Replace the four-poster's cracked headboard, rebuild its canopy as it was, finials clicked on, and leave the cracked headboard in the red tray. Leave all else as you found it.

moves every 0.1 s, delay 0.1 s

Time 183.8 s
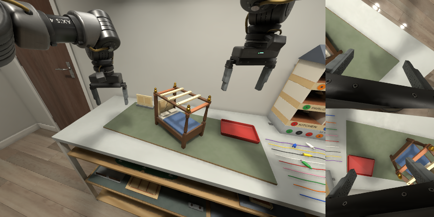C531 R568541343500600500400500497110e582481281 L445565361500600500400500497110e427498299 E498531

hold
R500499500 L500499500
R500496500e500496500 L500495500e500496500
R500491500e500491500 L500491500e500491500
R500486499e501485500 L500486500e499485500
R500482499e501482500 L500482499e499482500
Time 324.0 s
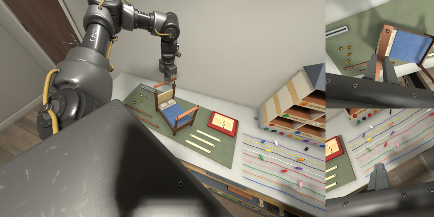C553 R636613249537582544576501435000e640529171 L506621388499600500552501415015e452532372 E546553

hold
L500505499
L499511499
L499516499
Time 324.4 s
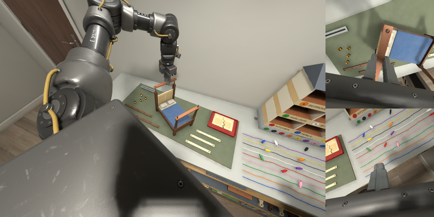C553 R636613249537582544576501435000e640529171 L506622388500600500552500415015e452532372 E546553

L500517500
L500517500
L500517500
L500511500
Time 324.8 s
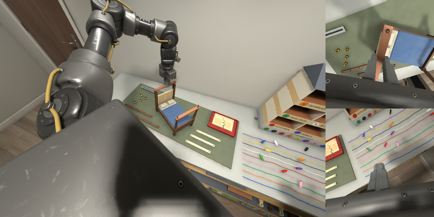C553 R636613249537582544576501435000e640529171 L506629388499600500552500415015e453536372 E546553

hold
hold
L500501500500501500517
hold
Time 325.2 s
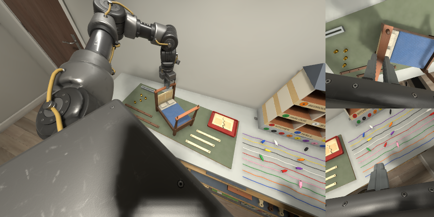C553 R636613249537582544576501435000e640529171 L506631388499600500552500415015e453537373 E546553

hold
hold
hold
hold
L500493500
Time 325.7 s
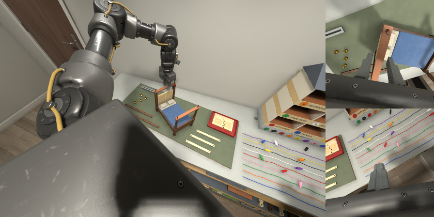C553 R636613249537582544576501435000e640529171 L506632388499600500552500414032e453538373 E546553

L500487500
L500479500
L498475498500501500500
L487476489500506500500
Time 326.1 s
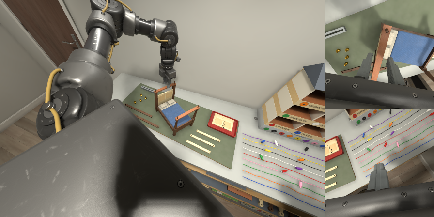C553 R636613249537582544576501435000e640529171 L506626388499600500551500414032e452535372 E546553

L474481479500513500500
L462490471500518500500e456497493
L457496468500521500500e453501491
L455504466500521500500e453508490
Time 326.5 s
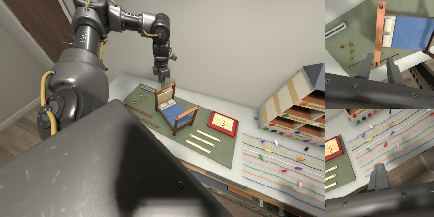C553 R636613249537582544576501435000e640530171 L496620380500600501536501407032e441533370 E546553

L457510467500521500500e455513489
L460520469499521500500
L465530473499521500500
L471541477499521501500
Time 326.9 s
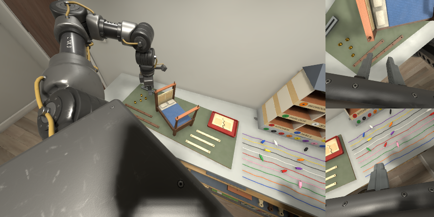C553 R636613249537582544576501435000e640530171 L480625368500600501508501400032e424537366 E546553

L478547483500521501500
L484551488500520500500
Re500501500 L488552490500520500500e495529499
L489553491500520500500e497532498
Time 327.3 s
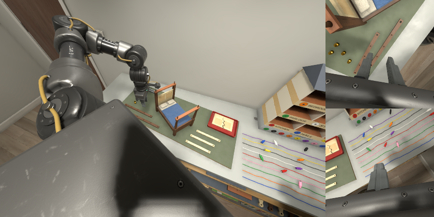C553 R636613249537582544576501435000e640530171 L472644361500600500480500402032e418547365 E546553

L489554492500520500500
L489553493500517499500
L491551493500514499500e504524500
L493540495500508499500
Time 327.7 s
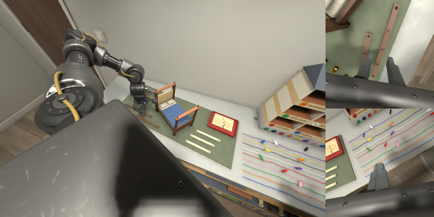C553 R636613249537582544576501435000e640530171 L467664358500600500457500410032e419557365 E546553

L496528497
L499514499
hold
hold
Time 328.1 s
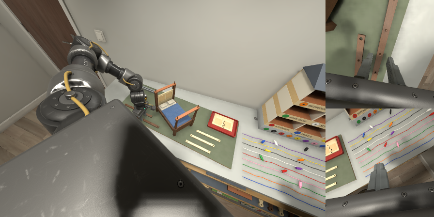C553 R636613249537582544576501435000e640530171 L466675357500600500452500412032e420564365 E546553

hold
L499507500
L499515500500500501500
L499519499
L500517499
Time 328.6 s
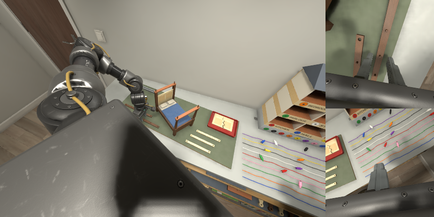C553 R636613249537582544576501435000e641530171 L466678357500600500452500412032e421565365 E546553

L500511500
hold
hold
L500500499501499500468
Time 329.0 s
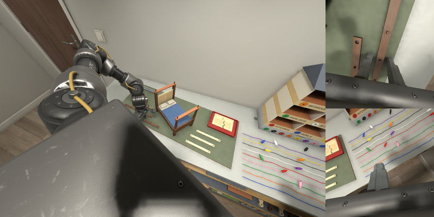C553 R636613249537582544576501435000e640530171 L466682357499600500452500412032e423568366 E546553

hold
L500500500500500500500
hold
hold
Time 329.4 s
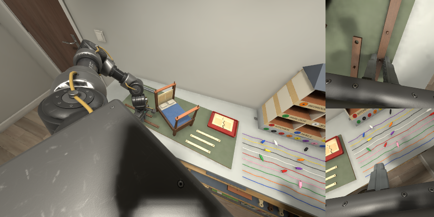C553 R636613249537582544576501435000e640530171 L466682357499600500453500412015e423568366 E546553

hold
L500497500
L500493500
L502485499500502500500
L505475499500505500500
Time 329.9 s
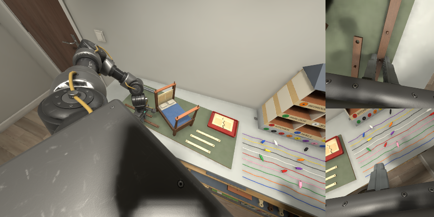C553 R636613249537582544576501435000e640530171 L466681357499600500452500412015e423567366 E546553

L512461499500508500500
L518450498500510500500
L522444497500512500500
L523442498500513500500e510476505
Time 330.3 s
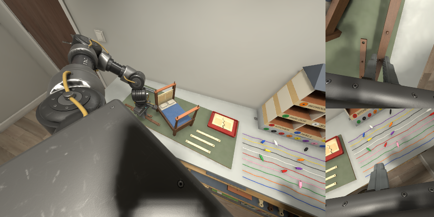C553 R636613249537582544576501435000e641530171 L470667356500600501445500417015e421562366 E546553

L523442498500513501500
L523442498500512501500
L524443497500512501500e519470507
L526444497500512500500e523459506
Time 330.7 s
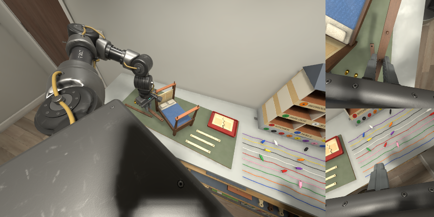C553 R636613249537582544576501435000e640530171 L479645355500600501431501427015e425552368 E546553

L532448497499513501500e533455506
L538454496499513501500e539455505
L542467495500511501500e546462504
L543479495500509500500e545471503
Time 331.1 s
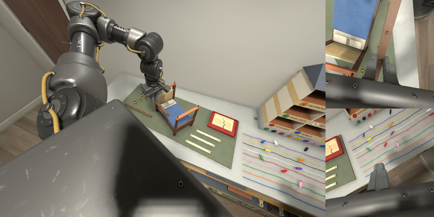C553 R636613249537582544576501435000e641530171 L490625354500600500420500440015e436536370 E546553

L532494497500506500500e535486502
L520502499500504499500
L508507500
L502508500
